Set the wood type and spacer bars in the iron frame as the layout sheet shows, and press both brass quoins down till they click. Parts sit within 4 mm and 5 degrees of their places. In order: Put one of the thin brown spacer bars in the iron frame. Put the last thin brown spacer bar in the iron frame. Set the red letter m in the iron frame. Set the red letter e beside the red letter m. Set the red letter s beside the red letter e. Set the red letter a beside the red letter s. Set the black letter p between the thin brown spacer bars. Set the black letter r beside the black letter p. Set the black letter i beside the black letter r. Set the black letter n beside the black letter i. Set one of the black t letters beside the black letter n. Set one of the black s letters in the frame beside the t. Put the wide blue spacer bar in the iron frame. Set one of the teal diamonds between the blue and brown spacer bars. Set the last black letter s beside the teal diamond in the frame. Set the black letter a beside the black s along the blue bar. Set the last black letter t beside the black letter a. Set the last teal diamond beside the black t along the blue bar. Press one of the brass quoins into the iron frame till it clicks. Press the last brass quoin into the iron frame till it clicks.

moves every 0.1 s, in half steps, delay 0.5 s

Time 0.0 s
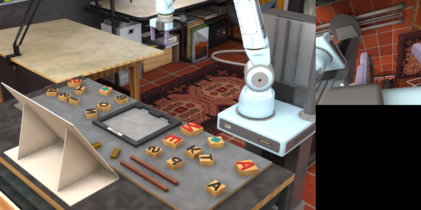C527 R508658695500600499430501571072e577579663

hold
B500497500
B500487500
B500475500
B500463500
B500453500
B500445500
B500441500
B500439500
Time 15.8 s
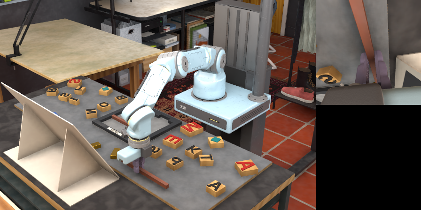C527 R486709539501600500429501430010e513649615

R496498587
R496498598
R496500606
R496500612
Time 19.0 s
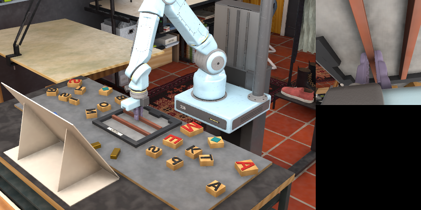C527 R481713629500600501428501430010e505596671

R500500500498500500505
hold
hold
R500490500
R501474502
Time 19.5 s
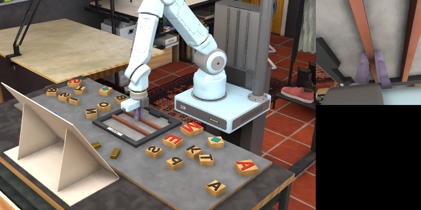C527 R481714629501600500428501430011e504597671

R504460501500496500500
R511454496500490500500
R528462484500472500540
R554478471502446500540
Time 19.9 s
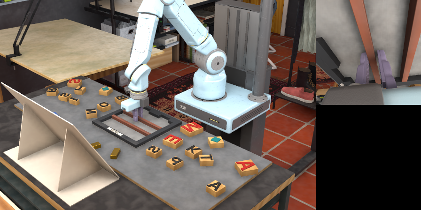C527 R481714629501600500428501430016e504597672

R575490460502426500540
R584496456500416500540
R588498457498412500533
R587500454500412500500
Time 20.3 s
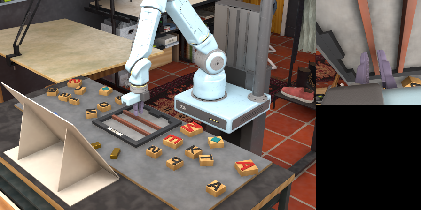C527 R482706629501600499431500428016e508593675

R584502456500414500500
R582504457500420498500
R567506466500434498500
R547508476500454500500
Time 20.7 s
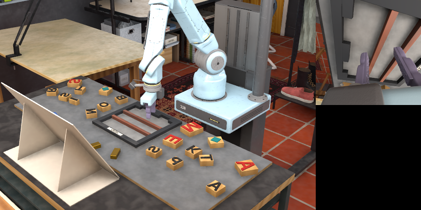C527 R499703620501600500484500401057e513591673

R526508487500474500500
hold
hold
R500500500
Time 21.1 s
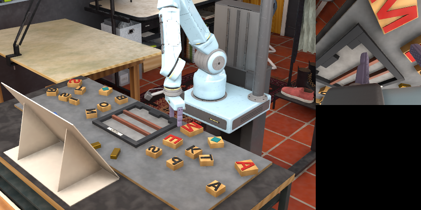C527 R518703611501600501545500411069e513593666

hold
R507506506
R519518515
R525526516
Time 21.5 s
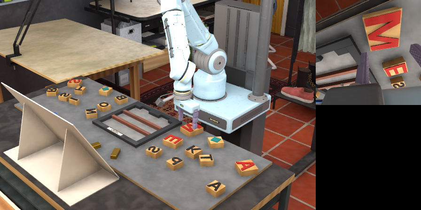C527 R522705608500600501560500420069e513594664

R522530511
R513524505499500498460
R505512503500500498460
R500502500500500500460
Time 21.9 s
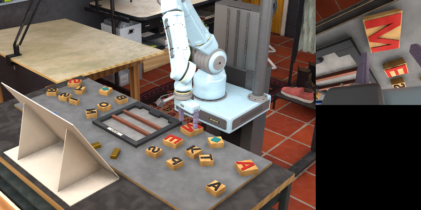C527 R524706610501600501559500420069e514594663

R500500498500500500460
R500500500500500500490
R500500500500500500490
R500492500500500500490
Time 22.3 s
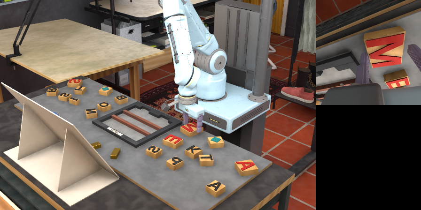C527 R527711612501600501559500419057e514596660

R500476500
R494462501500504500500
R483452504500510500500
R457458508500526500500
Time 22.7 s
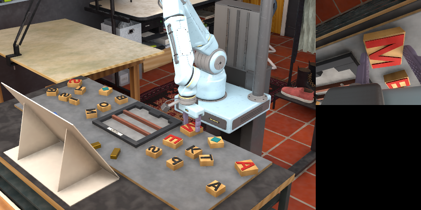C527 R527711612501600501559500420057e514596660

R422474517500546500500
R397490521500560500500
R385496525500568500500
R383500524502570500500
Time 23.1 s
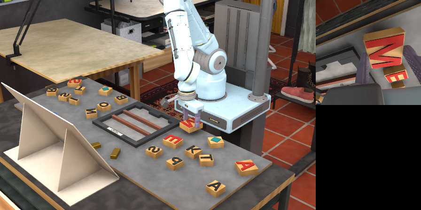C527 R526705612501600500558500418057e515594664

R382500524502570500500
R382500524500570502500
R381500526500570502500
R383502526500568500500
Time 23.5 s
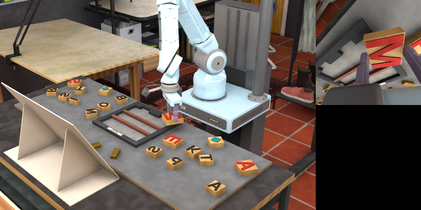C527 R505700616502600500517500402057e512591673

R388504523500566500500
R409510520501554502500
R444516512501534502500
R470514505500518500500
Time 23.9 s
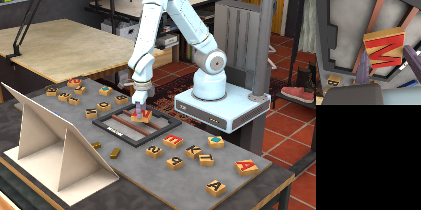C527 R483700620501600500471500404057e507594675

R489506502500506500500
hold
hold
hold
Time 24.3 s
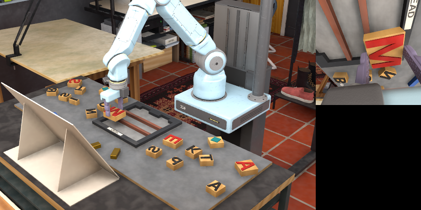C527 R460702625501600500430501428057e498600676

R500506498
R502514499
R502524500
R500526500
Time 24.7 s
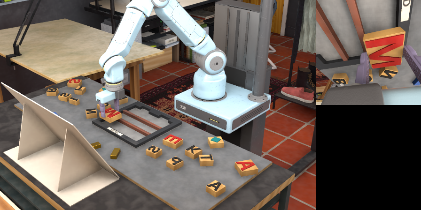C527 R458703625501600500428501430057e497601675

R496524499
R494516501
R496510501
R498506501
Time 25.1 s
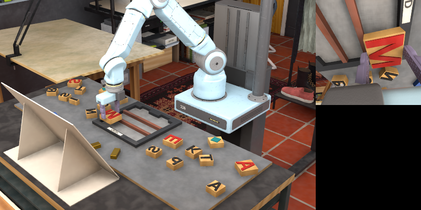C527 R459706625501600500429501430057e496602674

hold
R500502502500500500500
hold
hold
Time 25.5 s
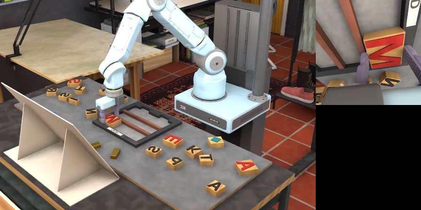C527 R458710625501600500429501430057e494604673

R500502500500500500510
R500502500500500500505
hold
hold
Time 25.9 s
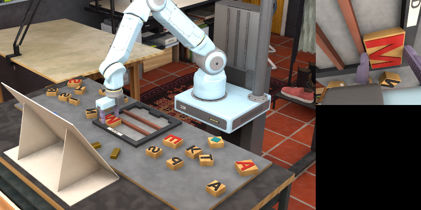C527 R458710625501600499429500430057e494604673

hold
hold
R500494500
R500480500
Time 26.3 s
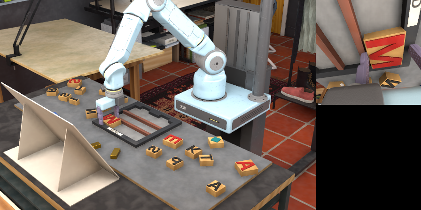C527 R458710625501600499429500430062e493604674

R512470494500508500500
R529468480500520500500
R554474461500534500507
R579486442500550500500
R596494432500560500500
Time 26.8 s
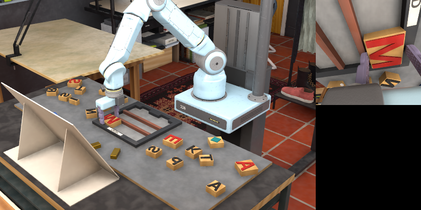C527 R458709625501600499429500430062e494604674

R601498427500566500500
R603500428500568500500
R604500426500568500500
R604500426500566500500
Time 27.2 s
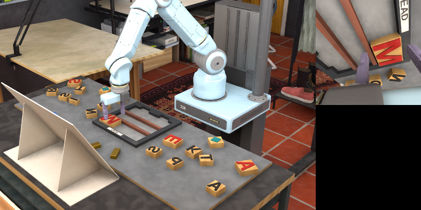C527 R469703618501600499413500450069e503599669

R603500428500566498500
R601500429500566498500
R596502432500564500500
R581504443500552500500
